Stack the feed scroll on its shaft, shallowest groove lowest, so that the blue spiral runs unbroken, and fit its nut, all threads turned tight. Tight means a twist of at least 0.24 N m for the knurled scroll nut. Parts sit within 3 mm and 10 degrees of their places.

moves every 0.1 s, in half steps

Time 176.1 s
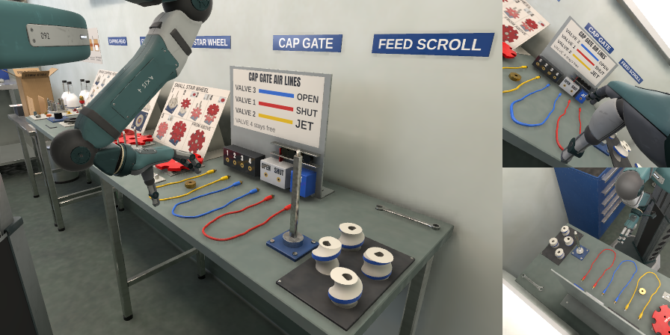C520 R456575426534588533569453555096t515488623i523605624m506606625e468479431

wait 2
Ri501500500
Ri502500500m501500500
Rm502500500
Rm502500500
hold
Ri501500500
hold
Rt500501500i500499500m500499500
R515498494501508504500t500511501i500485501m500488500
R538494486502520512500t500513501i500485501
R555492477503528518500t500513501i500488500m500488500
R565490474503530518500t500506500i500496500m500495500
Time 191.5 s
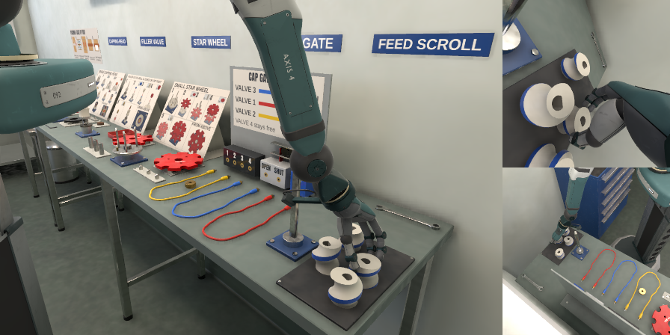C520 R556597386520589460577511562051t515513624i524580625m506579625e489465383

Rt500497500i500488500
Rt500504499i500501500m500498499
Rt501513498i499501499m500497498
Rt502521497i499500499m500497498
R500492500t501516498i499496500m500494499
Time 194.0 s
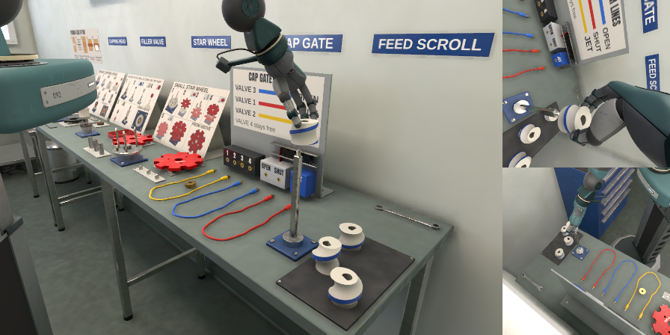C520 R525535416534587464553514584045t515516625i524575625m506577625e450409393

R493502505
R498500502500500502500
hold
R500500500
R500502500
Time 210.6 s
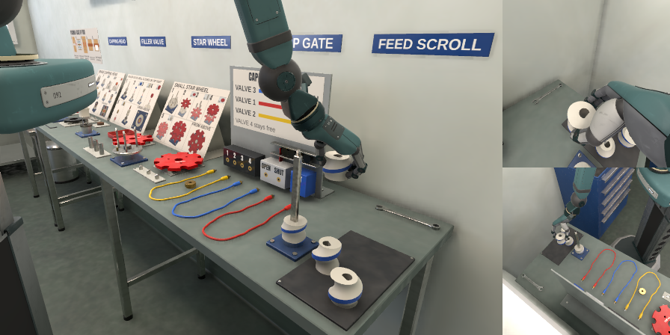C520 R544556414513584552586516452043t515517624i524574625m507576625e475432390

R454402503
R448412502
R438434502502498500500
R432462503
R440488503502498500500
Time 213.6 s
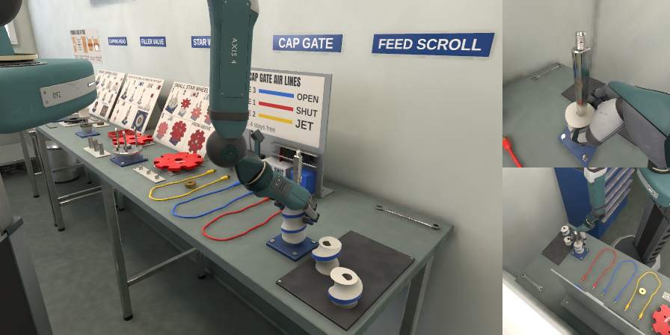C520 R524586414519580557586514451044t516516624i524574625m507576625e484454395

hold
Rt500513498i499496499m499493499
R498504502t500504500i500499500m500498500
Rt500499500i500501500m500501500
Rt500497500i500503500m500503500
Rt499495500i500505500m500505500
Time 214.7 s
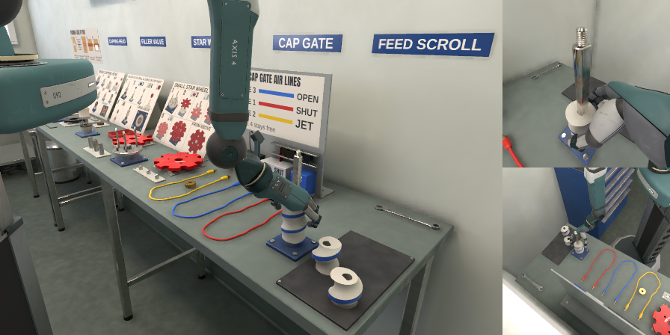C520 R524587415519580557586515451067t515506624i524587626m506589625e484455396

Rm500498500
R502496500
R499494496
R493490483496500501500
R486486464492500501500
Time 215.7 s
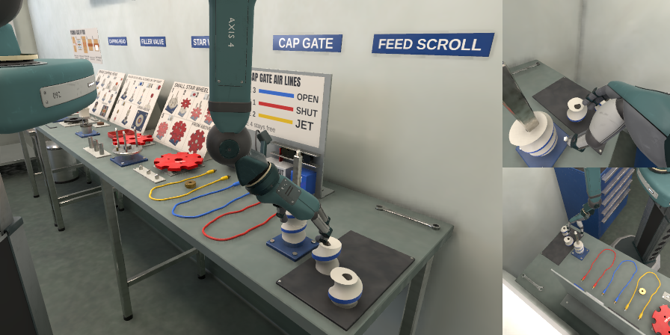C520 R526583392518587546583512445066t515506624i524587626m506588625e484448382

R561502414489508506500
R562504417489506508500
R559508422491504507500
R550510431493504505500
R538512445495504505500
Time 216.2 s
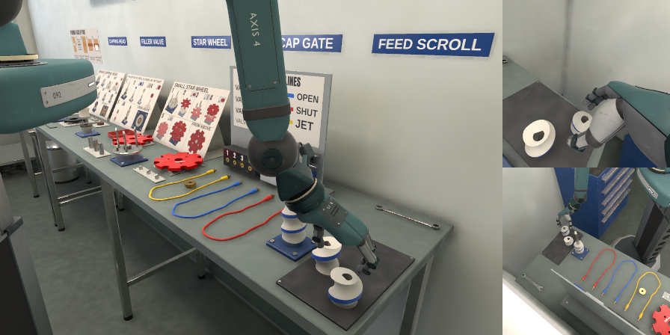C520 R541585373514591538579513440066t515506624i524587626m506588625e485450370

R521506468
R508502487
hold
hold
R500532498t500501500
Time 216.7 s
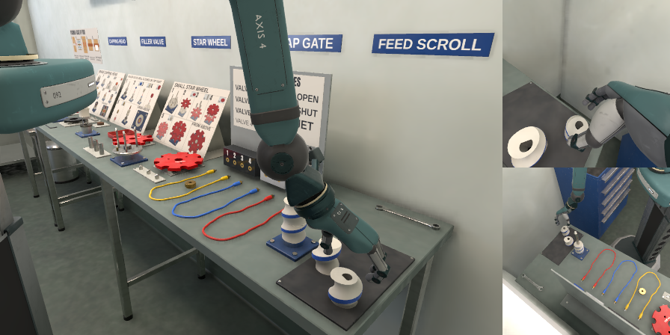C520 R543586370514592538579513440066t515506624i524587626m506588625e485451368

R500560498m500499500
R500570498
R500558498
R496544499
R496530501
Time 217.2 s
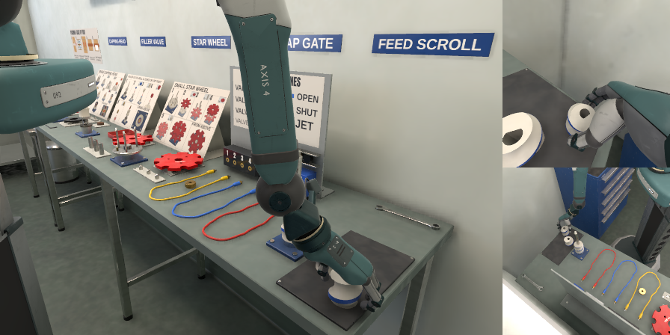C520 R542601370514592538579513440065t515507624i524587626m506587625e489464367

R498516500
hold
hold
R498500500500498500500
hold
hold
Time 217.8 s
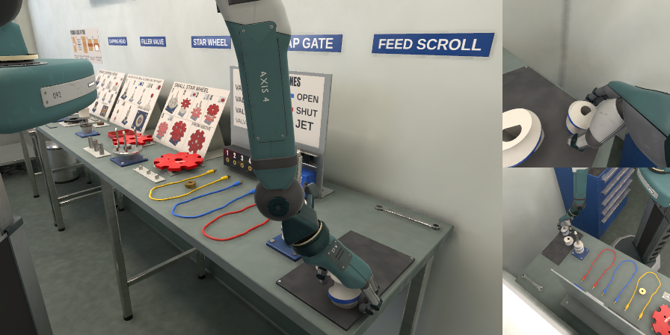C520 R542602370514592537579512440065t515507624i524587626m506587625e489466367

R500500502500500500500t500506500i500494500m500494500
Rt500512500i500488500m500488500
Rt500512500i500488500m500488500
Rt500511500i500488500m500488500
Rt500506500i500494500m500495500
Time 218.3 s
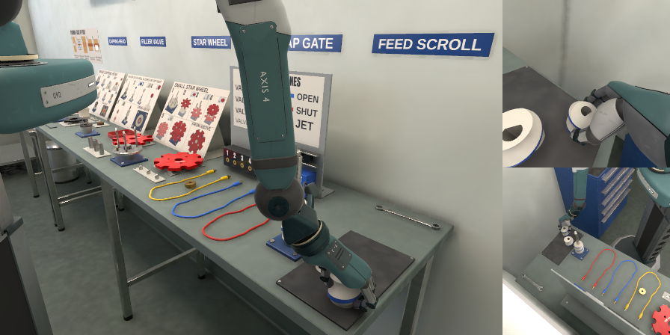C520 R542602370514592537579512440042t515517625i524574626m506574626e489466367

Rt500503499i499498499m500499499
Rt501510498i499496499m500497498
Rt501515497i499493498m500494497
R500492500m500493498
R500482502t501515497i499491498m500491498
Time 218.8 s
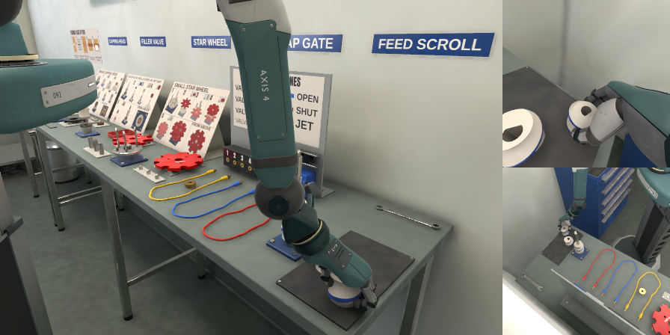C520 R542601370514592537579513440040t515519624i524574625m507574625e489466367

R495466509i499491499
R493450517500496500500
R486432528500494500500
R483418535500494500500
R480410540500492500500
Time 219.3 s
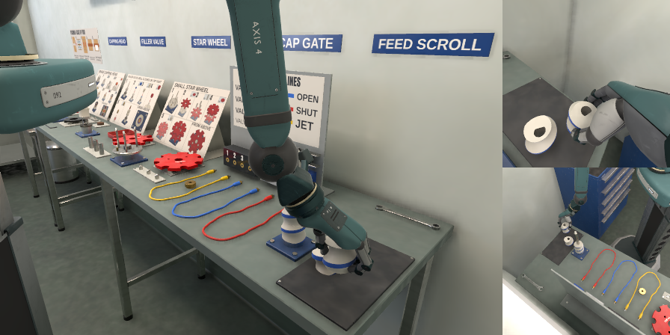C520 R539585376513592538581512443040t515519624i524574625m507574625e486452370

R481408546500490500500
R481410549500490502500
R480412552500490502500
R478412552500490500500
R478414554500488500500
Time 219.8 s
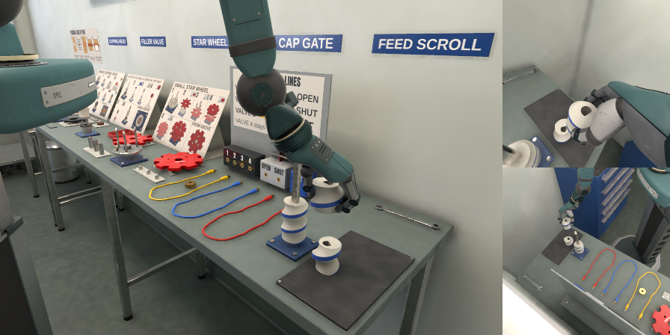C520 R534562388509592539586512451040t515519624i524574625m507574625e475430377

R478414556500488502500
R479416558500488502500
R477420562500486500500
R476428566500484500500
R477448570500484500500
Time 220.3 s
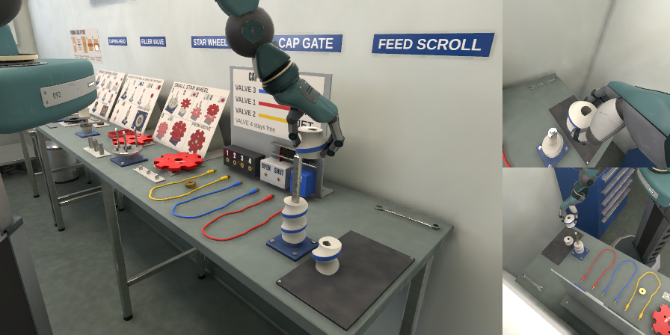C520 R528542403504592539592512462040t515519624i524574625m507574625e459414384

R479472570500484500500
R481492560500486500500
R485504547500490500500
R492504528500494500500
hold
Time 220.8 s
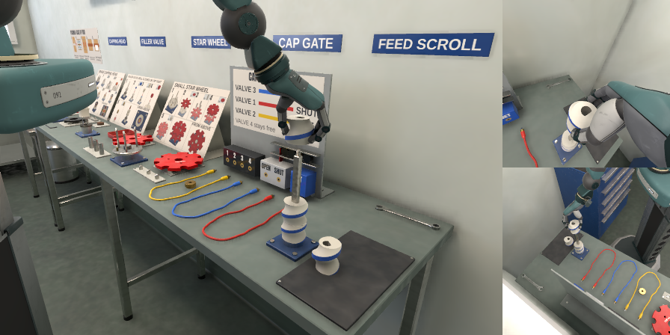C520 R524540414500592539595512471040t515519624i524574625m507574625e456412389

R499500504
hold
hold
hold
R500516498502502502500
R502532498504504501500
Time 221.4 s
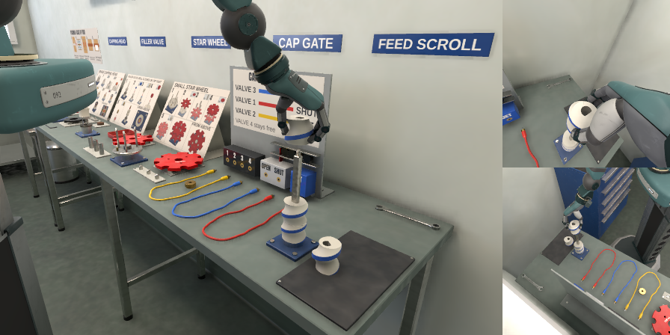C520 R524542415500592540595513471040t515519624i524574625m507574625e457413389

R502536498502504500500
R502530500
R500522498
R498520498
R500520500
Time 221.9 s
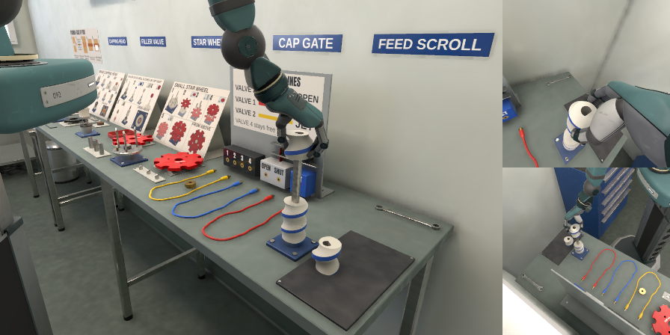C520 R524549414501591541594513469040t515519624i524574625m507574625e462418390

R500526500
R500532500
R500542498502502500500
R500558500
R500572500502502498500
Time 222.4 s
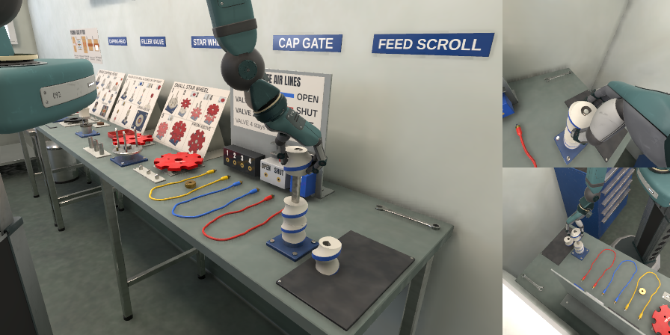C520 R524559415501591542594513469040t515519624i524574625m507574625e469425392

R500574500504502497500
R498568498504504497500
R500552498
R500536498
R500518498
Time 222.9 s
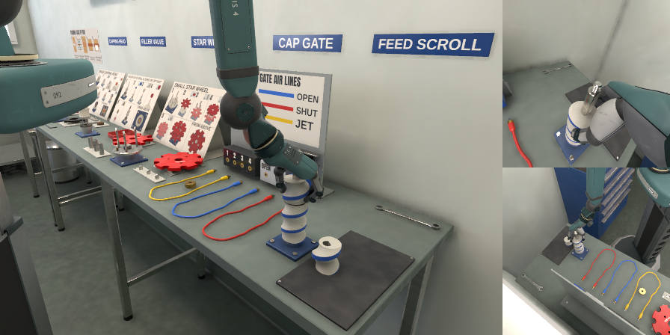C520 R524575415503590543594512467040t515519624i524574625m507574625e478439394

hold
hold
hold
Rt500507499i499496499m500496499
Rt499500500i500500501m500500501
Rt500498500i500502500m500502500
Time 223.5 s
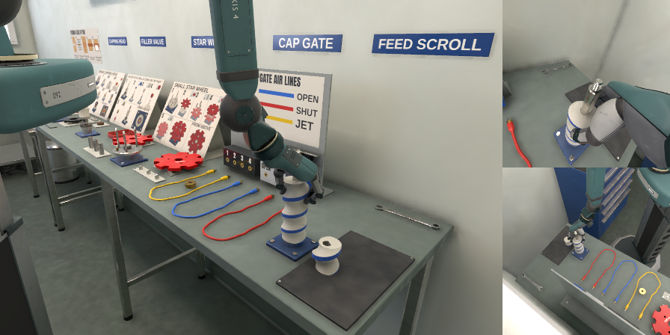C520 R524575414503590543594512467041t516518624i524574626m507574625e478439394

Rt500496500i500504500m500504500
Rt500490500i500512499m500511499
Rt499487500i500512500m500513500
Rt499493500i500508500m500509500
Rm500503500
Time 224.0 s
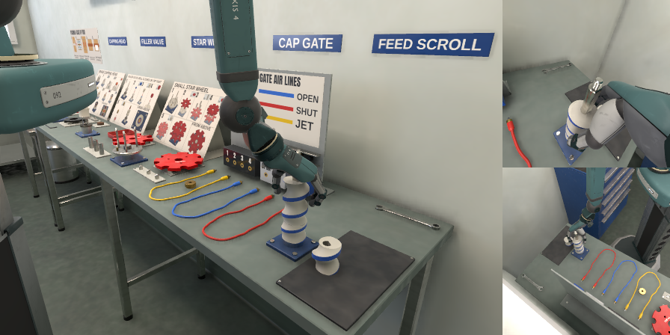C520 R524576414503590543594512467066t515506624i524587626m507587625e478439394

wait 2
R500498500
R500496500
R499496492498502502500
R496500476495502509500
R495506456492504515500
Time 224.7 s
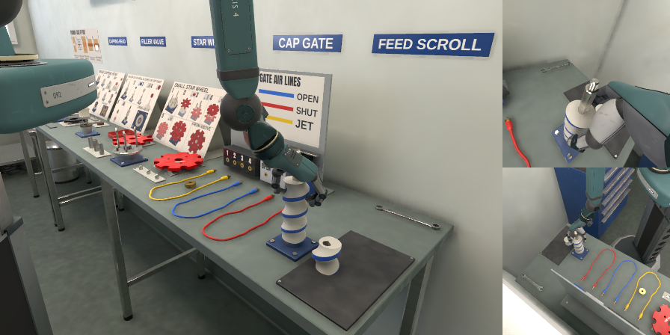C520 R524575412501591542593514466066t515506624i524587626m507587625e478438393

R498510438491508522500
R514512433490508528500
R537516438491506532500
R559520448491504532500
R572522458493504531500
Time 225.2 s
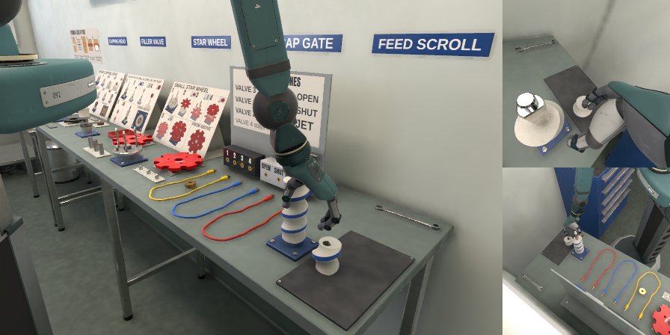C520 R529579398481592535585533459066t515506624i524587626m507587625e480440384

R572522471494502529500
R563522478496500525500
R543518487499500516500
R519510493
R504502497
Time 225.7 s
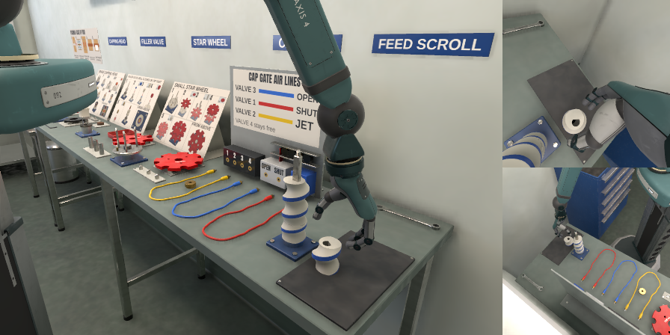C520 R542584393465587533577548458066t515506624i524587626m507587625e486452381

R498498500500500500500
hold
R500500500
R502510500t500506501i500496500m500495501
R502528498
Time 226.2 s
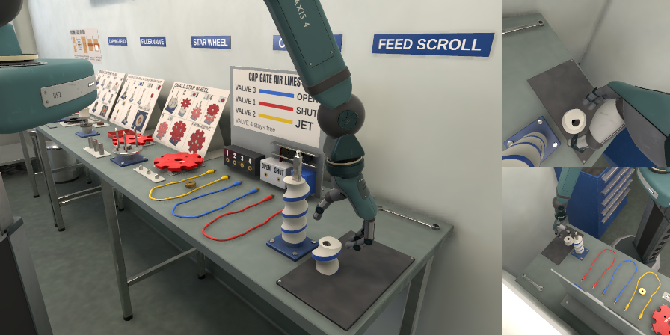C520 R542584393464587533577548458064t515507624i524586626m507586625e486452381

R500542500t500505500i500496500m500495500
R500542500i500499500m500499500
R496536503t500507499i499497500m500497499
R490528504500498498500t500502500i500498500
R487520506t500499500m500499500
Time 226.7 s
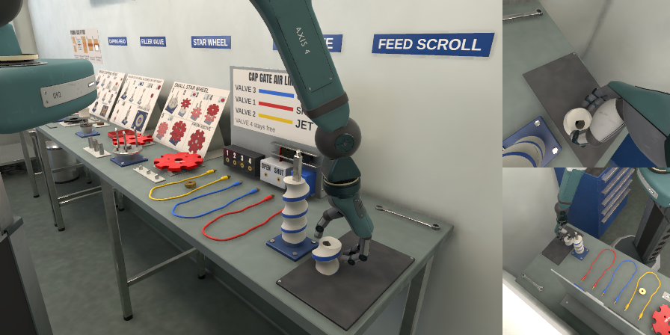C520 R541594393464587533577547458050t515516624i524581626m507580625e488460382

R492510503
hold
hold
hold
Rt500512500i500488500m500488500
hold
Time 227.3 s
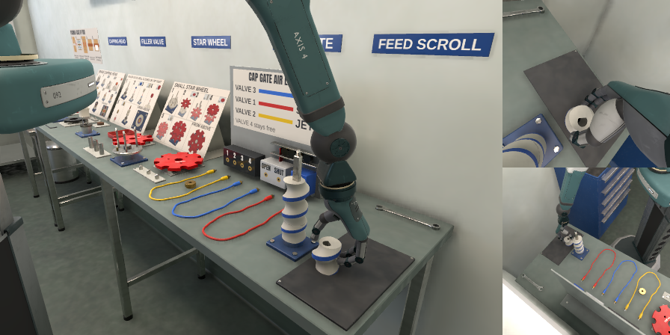C520 R540595394465587533578547458048t515515624i524578626m507578626e488461382

Rt500511500i500487500m500487500
Rt500501500i499500500m500499499
Rt501508498i499499499m499497498
Rt501516497i499497498m499495497
R500496500i499495498m500493497
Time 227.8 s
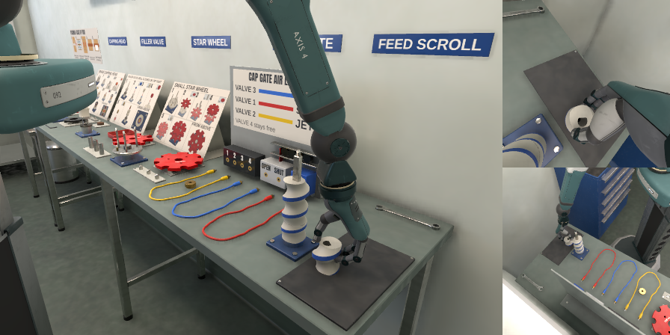C520 R540595394465587533578547458038t515520624i524572625m506574626e488461382

R500488500t501516497i499492499m500490498
R500480502498490500500t500513497i499494499m500491498
R501472506496474503500t499507499i500497500m500495499
R502462510492458503500t499506499
R502454512491446505500m500496499
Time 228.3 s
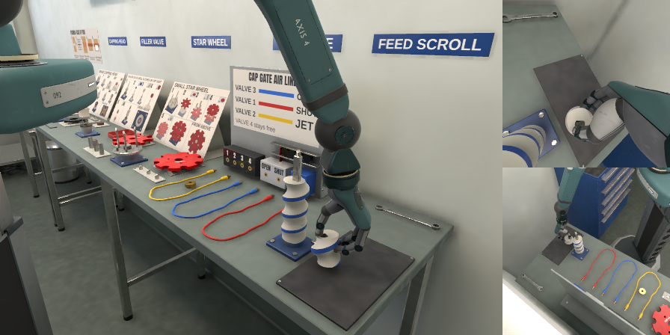C520 R540589394459588524583547470030t515524624i523568625m506570625e487456383

R502448514491438505500t500508498m500495498
R500446516491432505500t501509498i500494499m500494499
R501442518491426505500t500499502i501498501m500498502
R498456514493444505500t500495502i500502501m500503502
Rt500502500i500499500m500499500
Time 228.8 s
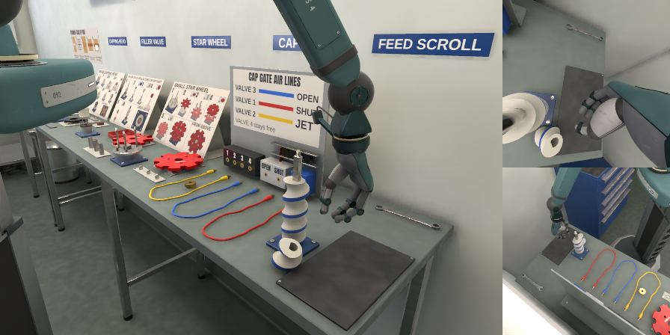C520 R540576397451586490585550516019t515530624i524564625m506564625e484449386

Rt500499500i500499500m500499500
R502500498500500502500i500499500m500499500
R500500500
R500500500500500500500
hold
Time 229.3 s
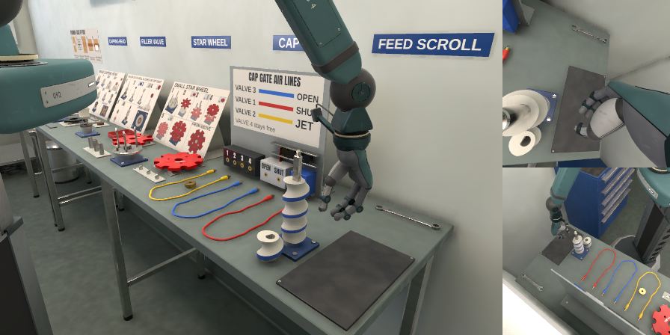C520 R540575397450586488584551518019t515530624i524564625m506564625e484449386

hold
R490502500502512490500t500488500i500512500m500512500
R478504499507524479500t500476501i500521501m500519501
R472504500510528474500t500474500i500524500m500524500
R472506500510528474500t500482500i500518500m500518500
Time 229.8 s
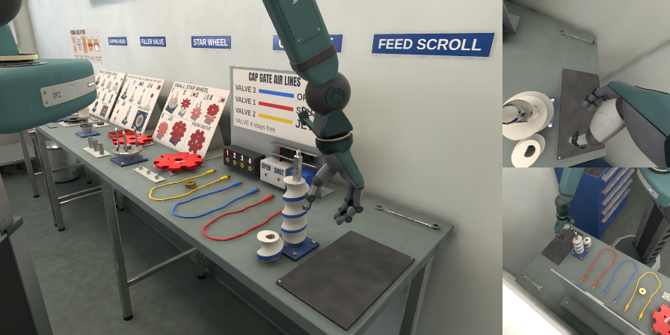C520 R536576397462593500592538506065t515506625i524586626m507586626e482444386

R474508500512528476500
R473508498514528475500
R473506498514528475500
R472508500516528475500
R472510500518526475500
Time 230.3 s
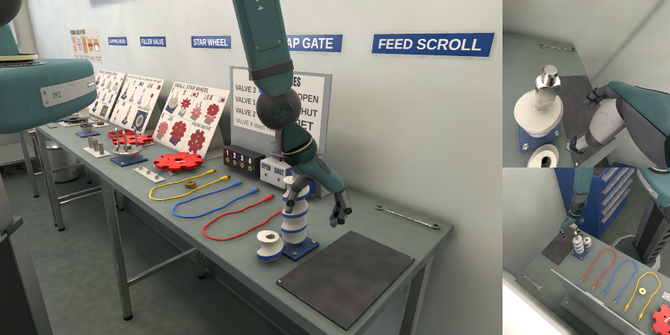C520 R530579398486597519597517485076t515501624i524592626m507592625e480440385

R472510500518526475500
R472510500520524475500
R472510500520524475500
R472510500522522474500
R474512500525522476500
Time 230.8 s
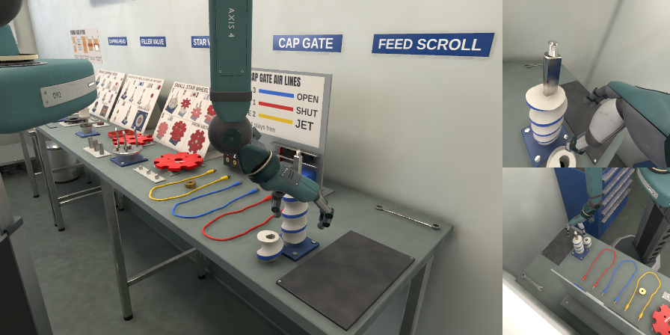C520 R524581399514592536594499466077t515501624i524592626m507592625e483445386

R474512500525520476500
R472512500527520476500
R472512502527518476500
R472514502527516476500
R474516500529516475500
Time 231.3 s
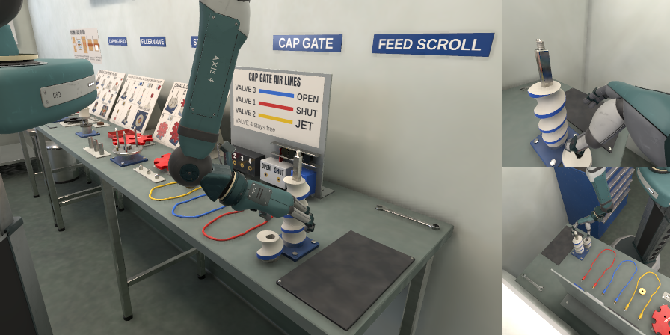C520 R517583400540576552586490449077t515501624i524592626m507592625e487460387

R474516500531514475500
R474514502531514475500
R474516502531512477500
R476516502531510477500
R476518500533508477500
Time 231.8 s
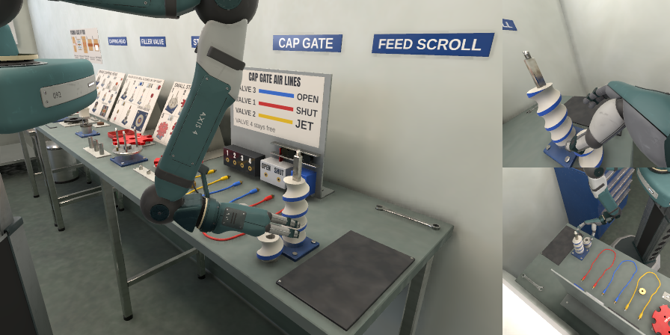C520 R512586401559549564577488437077t515501624i524592626m507592625e490482388

R476518500533508477500
R478518499531506479500
R486510500520502487500
R494504501
R500500500502500498500
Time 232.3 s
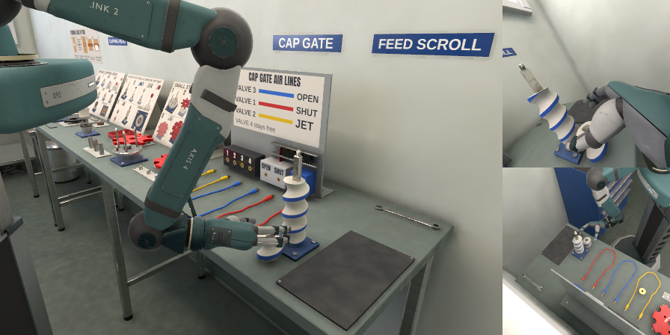C520 R508588401566529569574490433077t515501624i524592626m507592625e488498389

hold
hold
R505518505502500498500
R509536509505498493500
R509548507507500491500
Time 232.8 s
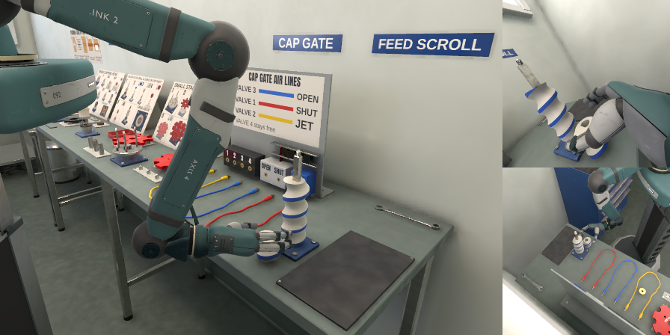C520 R510593402567525570574489433077t515501624i524592626m507592625e486502389

R504548501507500491500
R500542498505500491500
R500534498503500493500
R500518498
R500506500502500500500
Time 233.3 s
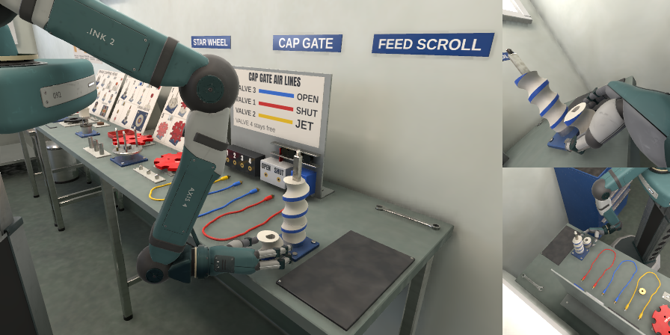C520 R510601402568519571573487433077t515501624i524592626m507592625e482514388

hold
hold
R502500498t500506500i500496500m500494500
Rt500512500i500490500m500488500
R502498498t500512500i500490500m500488500
R502498498t500511500i500491500m500488500
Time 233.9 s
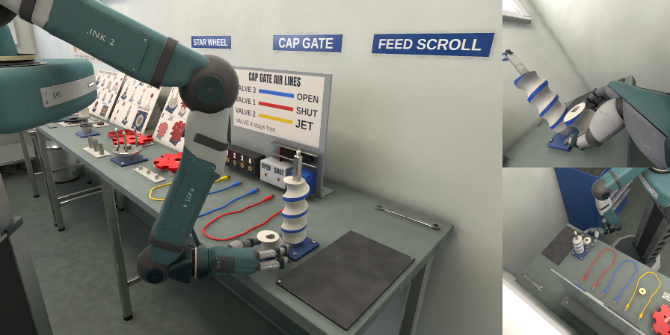C520 R510601402569518570573488432057t515511624i524584626m507582625e482514388

R501498496500500500500t500510500i500489500m500488500
Rt500509500i500488500m500488500
R500500498500500500500t500497500i500487500m500498500
Rt500503499i500499499m500498498
Rt501512498i500499499m500495498
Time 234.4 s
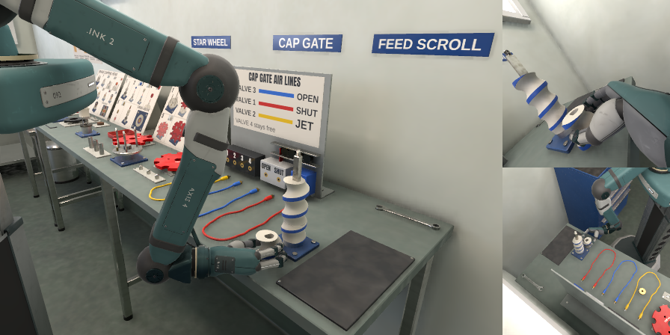C520 R510601401569518570572488432042t515514625i524569626m507574626e482514388

Rt501519496i499498498m500492497
Rt501518497i499495499m499491498
R500498500t501517497i499494499m499489497
R500492500t500519496i499491498m499486496
R502486500498500500500
